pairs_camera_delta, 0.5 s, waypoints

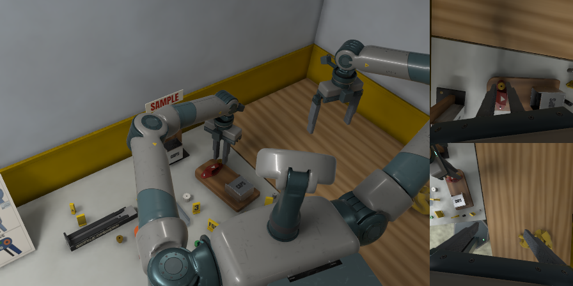R 367 -60 1428, -5 72 69, 93 -22 30, 128. L 21 55 1646, -5 72 69, 81 43 -39, 27. Base. Camera 1239, 5 -72 -69

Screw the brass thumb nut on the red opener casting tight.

R: position x=+0 y=+0 z=+0 | L: position x=+0 y=+8 z=+11 rotation rx=+0.7 ry=-11.0 rz=-10.5 | base forward=+0 left=+0 turn_left=+0.0
